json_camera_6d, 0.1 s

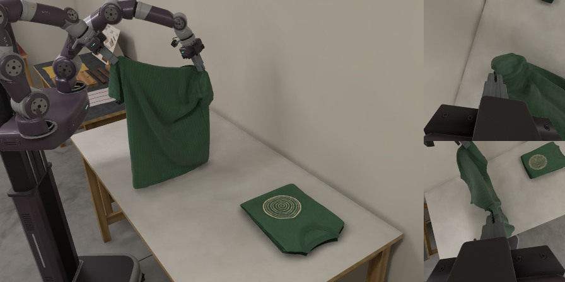R -380 -316 1629, 61 54 58, 31 51 -80, 3. L -49 -323 1859, 38 78 50, -67 61 -42, 3. Base. Camera 1137, -6 -86 -50
{"right": {"position": [-0.380, -0.316, 1.629], "rotation": [0.729, -0.670, -0.139, 0.314, 0.508, -0.803], "gripper": 0.003}, "left": {"position": [-0.049, -0.323, 1.859], "rotation": [0.631, 0.174, -0.756, -0.674, 0.606, -0.423], "gripper": 0.003}, "base": [0.000, 0.000, 0.000]}

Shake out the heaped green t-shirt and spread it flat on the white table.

{"right": {"position": [-0.380, -0.316, 1.629], "rotation": [0.728, -0.671, -0.140, 0.313, 0.508, -0.802], "gripper": 0.006}, "left": {"position": [-0.048, -0.322, 1.858], "rotation": [0.630, 0.174, -0.757, -0.675, 0.606, -0.422], "gripper": 0.003}, "base": [0.000, 0.000, 0.000]}
